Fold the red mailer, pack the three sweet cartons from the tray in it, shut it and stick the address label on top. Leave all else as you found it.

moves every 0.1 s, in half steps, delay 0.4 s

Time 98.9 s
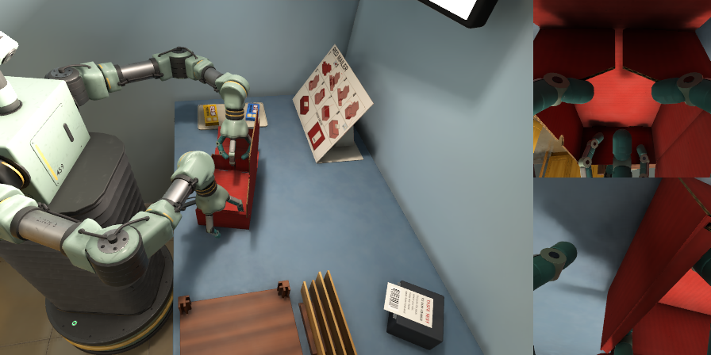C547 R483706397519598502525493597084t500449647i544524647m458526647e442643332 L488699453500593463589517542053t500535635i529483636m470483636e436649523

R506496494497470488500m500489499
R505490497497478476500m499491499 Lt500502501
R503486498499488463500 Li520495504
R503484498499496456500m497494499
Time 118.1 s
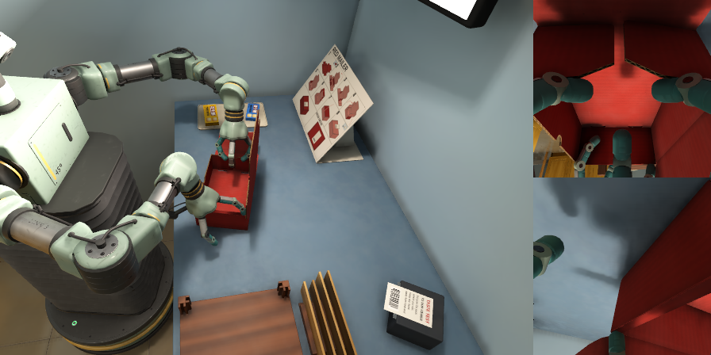C547 R481704391539592497516497599118t500438646i551535647m430534642e440640326 L487699452499593463589517542054t500535636i530483636m470483636e437649521

Rm543488504
Rm545487503
Ri505495499m547486502
Ri504495500m549485501
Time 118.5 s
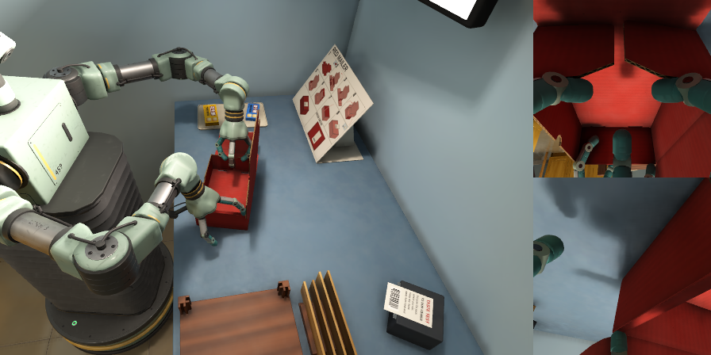C547 R481704391539592497518495598119t500438646i554533646m431536643e440641326 L487699452499593463589517542054t500535636i530483636m470483636e437649521

Ri503495500m551484500
Ri502495500m552484499
Ri500495500m552484499
Rm553484498
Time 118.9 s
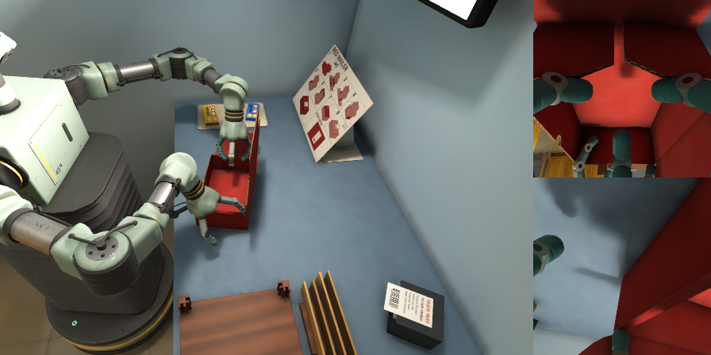C547 R482703391540592498519495598119t500438646i557532645m433536643e440641326 L487699452499593463589517543054t500535636i530483636m470483636e437649522

R484532496i499495501 Li506504502
Ri498495501m553483497
Ri497495501
Ri497495501
